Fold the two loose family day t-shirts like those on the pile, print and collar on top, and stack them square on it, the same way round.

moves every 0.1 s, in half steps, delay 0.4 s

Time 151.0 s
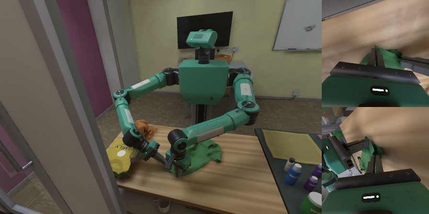C528 R496650386574564479438577515004e427601486 L510657373499600498423501564004e599597407

R506428522495488503500e495470504 L511416528496488502500
R506426522495488503500e497470504 L510418531495488503500
R507424525495488503500e496470506 L510418531493490503500e511462499
R508426527493490503500e494470510 L511420532493490503500e516466501
R507426530491492504500e493474512 L513424536493490503500
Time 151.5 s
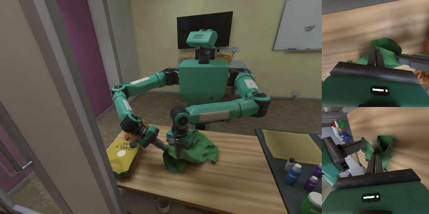C528 R497631391574565484435576504004e425594488 L513634380498600493417502555004e606584405

R506420532491492504500e492470517 L511418537491492504500
R508422536491490504500e495468513 L511422541492492506500
R509422538491490504500 L512424543492490506500
R510420535491490504500 L511420541491490504500
R510422540491490504500 L512424543493492503500
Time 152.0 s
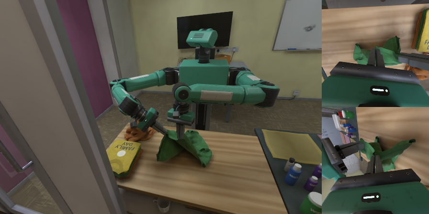C528 R498610399573566485432573492004e423585492 L515612389495599485412503547004e610572405

R508422540491490504500 L511426546493492503500
R510422540491490504500e499468512 L511424546491490504500e508428521
R510422540493492503500 L511424546491490504500e507422525
R511422541491492504500 L512424543491492504500e505436524
R510424540492492506500 L512426543491494504500e507434530
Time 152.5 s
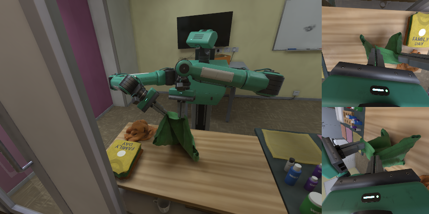C528 R500589409572568486430569480004e421577497 L518591401492597476408502539004e612561407

R509426538491494504500 L511424541492496506500e509432533
R511424537489496505500 L511424541492496506500e506444531
R510424540489496505500 L511426541491496504500e503450530
R510426540491496504500 L512426543489496505500e505438539
R511426541491496504500 L512426543489496505500e508436545
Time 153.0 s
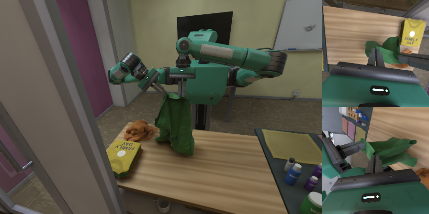C528 R502569419570570485429564469004e421568501 L520571412490594467406501533004e615540415

R511426541491498504500 L512426543491496504500e504446542
R511426541489496505500 L512426543491496504500e504446547
R511426541489496505500 L509428542489498505500e509440556
R510432540491496504500 L510432540491498504500e505450548
R507458525 L508458527495498503500
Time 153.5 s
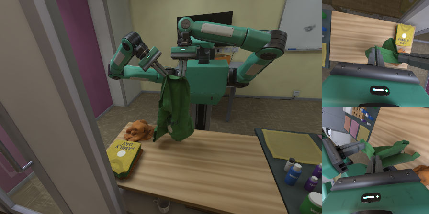C528 R504549430567572480427557462004e422560505 L522551423487590458404500529004e617524426

R506486508 L504486509
hold
hold
hold
R504496505
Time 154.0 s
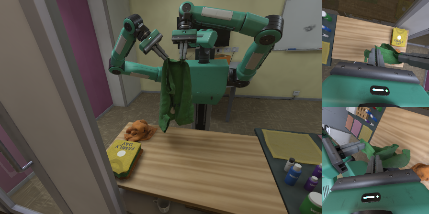C528 R505535438565572478427553456004e424554506 L523537432485587452404499528004e619514436

R504496505 L504496505
R504496503 L506498504
hold
hold
R504498503498500501500
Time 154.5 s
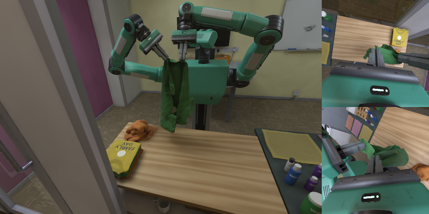C528 R505535438566572478427553456004e424554506 L523538431486587452404499528004e619514436

hold
hold
hold
hold
hold
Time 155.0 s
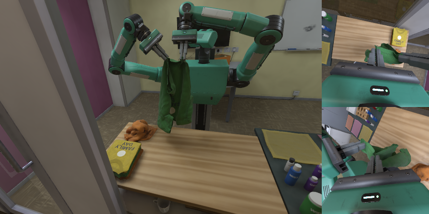C528 R505535438565572477427552456004e424554506 L524538431486587452404499528004e619514436

hold
hold
hold
hold
hold
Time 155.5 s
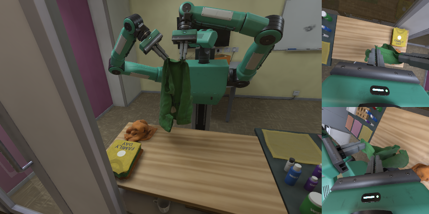C528 R505535438565572477427552456004e424554506 L524538431486587452404499528004e619514436

hold
hold
hold
hold
hold
